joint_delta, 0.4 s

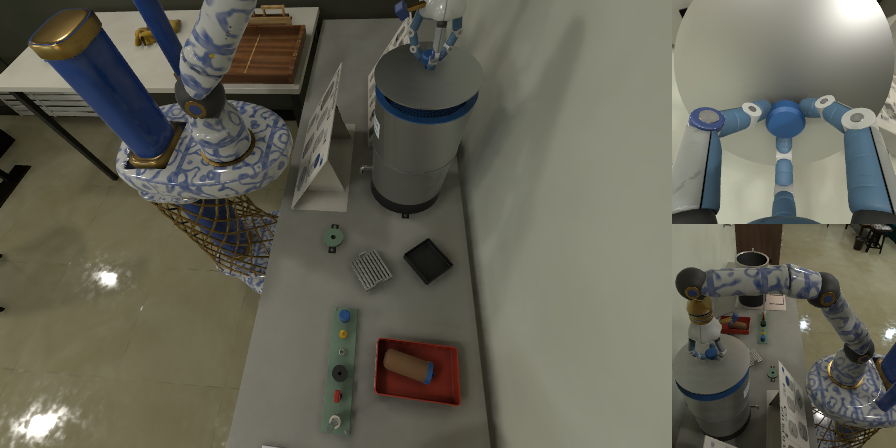R joints -4 33 7 58 -4 89 -80, 591 74 1184, 0 0 -100, 1 100 0, 30, tips 0 -22 145, 21 13 145, -19 11 145. Torso joints 580. Camera 478 -576 1593, -11 48 -87, 99 10 -7

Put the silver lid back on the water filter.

R498501500519498477502486t500528483i466476472m534481474
